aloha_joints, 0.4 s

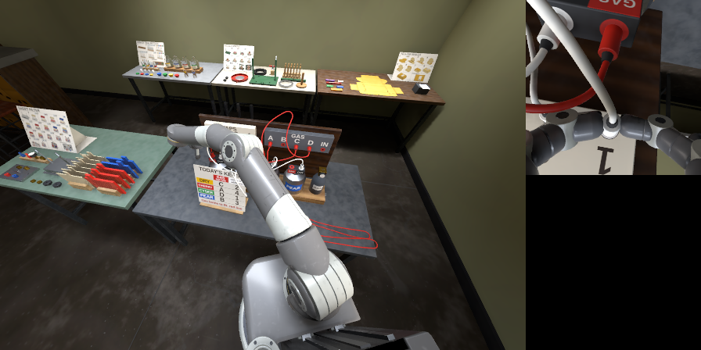R joints -17 67 34 53 -103 73 -27, 864 293 1057, 63 -31 -71, 32 94 -13, 11, tips 0 -20 158, 30 95 176, 0 14 159, -30 94 176. Torso joints 865. Base. Camera 15 142 1729, 62 -12 -77, -19 -98 0
[-0.291, 1.175, 0.592, 0.918, -1.803, 1.269, -0.473, 0.07, 0.000, -0.020, 0.158, 0.030, 0.095, 0.176, 0.000, 0.014, 0.159, -0.030, 0.094, 0.176, 0.865, 0.000, 0.000, 0.000]

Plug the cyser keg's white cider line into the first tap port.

[-0.285, 1.189, 0.599, 0.893, -1.792, 1.260, -0.492, 0.00, 0.000, -0.005, 0.150, 0.030, 0.095, 0.176, 0.000, -0.007, 0.146, -0.030, 0.094, 0.176, 0.865, 0.000, 0.000, 0.000]
